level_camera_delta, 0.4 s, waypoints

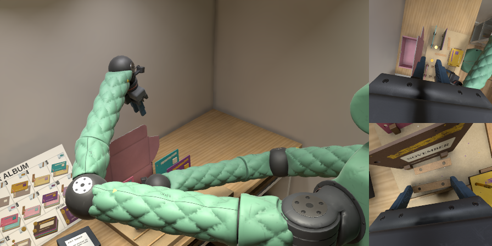R -157 1070 1123, -24 94 25, 74 1 67, 95. L -182 725 1336, 20 94 28, 74 4 -67, 25. Camera 1942, -1 51 86, 100 2 0

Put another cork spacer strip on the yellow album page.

R527485507500446500490 L500500500
